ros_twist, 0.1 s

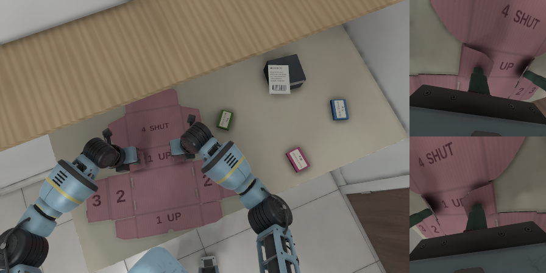R 573 -94 37, 1 28 -96, 0 -96 -28, 0. L 572 69 37, -2 -29 -96, 0 -96 29, 0. Base. Camera 365 -133 1069, 24 -5 -97, -18 -98 1

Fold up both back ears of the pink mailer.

right_twist: {linear: {x: 0.000, y: 0.018, z: -0.046}, angular: {x: 0.03, y: -0.01, z: -0.01}}
right_gripper: {position: 0.000}
left_twist: {linear: {x: -0.004, y: -0.014, z: -0.046}, angular: {x: -0.04, y: -0.02, z: 0.00}}
left_gripper: {position: 0.000}
cmd_vel: {linear: {x: 0.000, y: 0.000}, angular: {z: 0.00}}
